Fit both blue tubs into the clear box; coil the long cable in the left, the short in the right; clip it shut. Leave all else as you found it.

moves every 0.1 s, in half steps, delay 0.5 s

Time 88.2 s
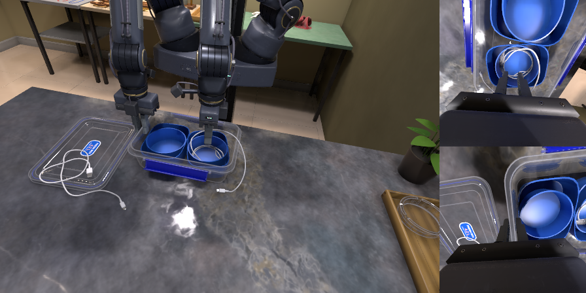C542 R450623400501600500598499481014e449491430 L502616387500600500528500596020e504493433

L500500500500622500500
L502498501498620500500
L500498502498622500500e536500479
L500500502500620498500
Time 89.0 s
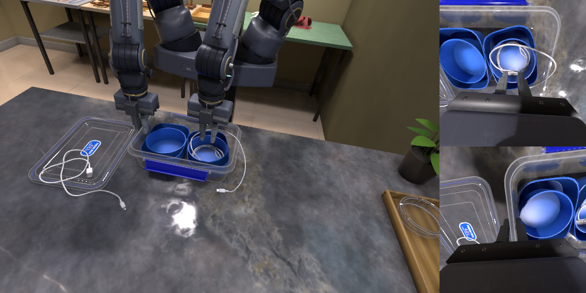C542 R450623400501600500598499481014e449491430 L502615387499600500588501453020e522489421

L500498502498618500500
L500500502500620500500
L500502502500620500500
L500506502500618500500
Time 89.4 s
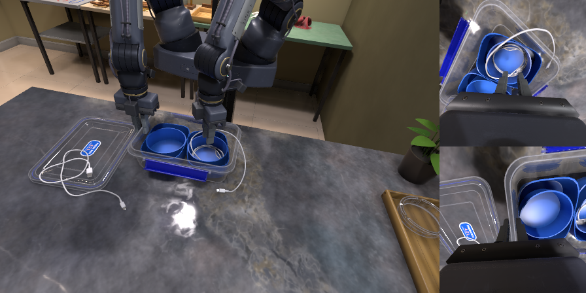C542 R450623400501600500598499481014e449491430 L502616387500600500517500401020e531490416

L500518502500620500500e527528473
L500532502498618500500e517538469
L501550504498592500500
L501572506500544500500
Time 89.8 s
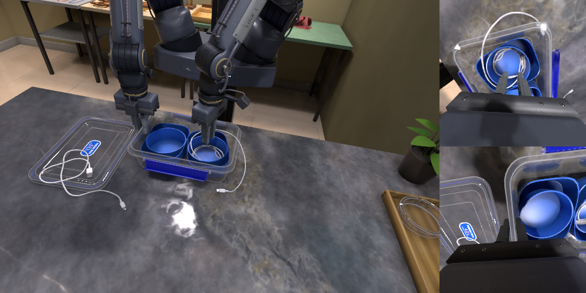C542 R450623400501600500598499481014e449491430 L501615386499600500434500425020e540493411

L502578508
L503568512
L500546510498500500500
L501520506
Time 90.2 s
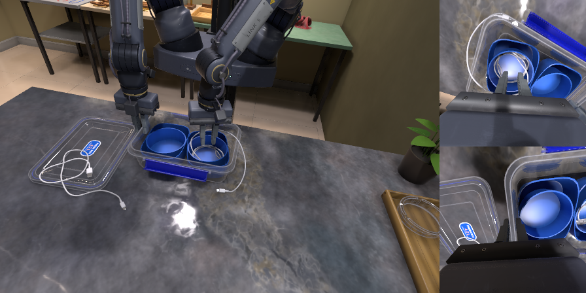C542 R450623400501600500598499481014e449491430 L501621387500600500400500502020e545500404

hold
hold
L500498502
L500498502500500500540
